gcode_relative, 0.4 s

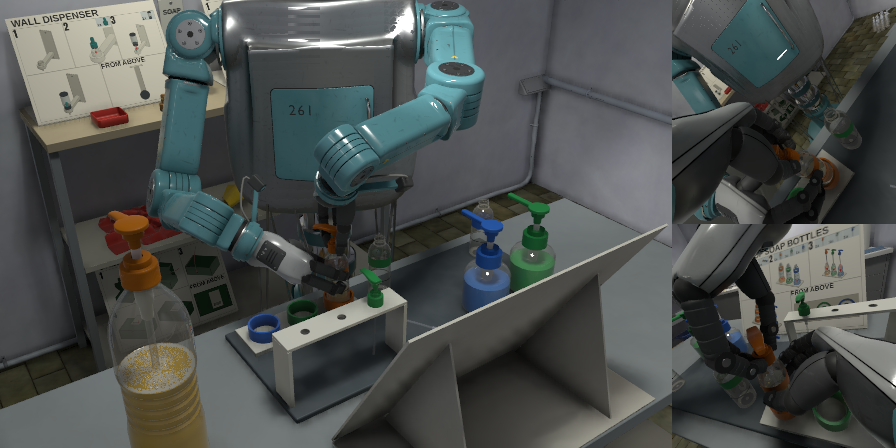R 471 -1 83, -40 72 -57, 89 46 -5, 32, tips 16 21 124, 25 68 125, 6 68 125. L 465 5 137, -2 -1 -100, 97 23 -2, 14, tips 16 -31 124, 24 -59 125, 5 -61 125. Base. Camera 1445 -40 707, -88 4 -48, 6 100 -2

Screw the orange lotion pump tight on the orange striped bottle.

T1 G91 G1 X0.0 Y0.0 Z0.0 A0.0 B0.0 C0.0 S38.5
T1 M100 (thumb) -1.0 -10.1 1.3
T1 M100 (index) 0.1 8.2 0.6
T1 M100 (middle) 0.1 6.4 0.6
T2 G91 G1 X-0.3 Y0.2 Z1.0 A0.2 B-0.4 C14.1 S0.6
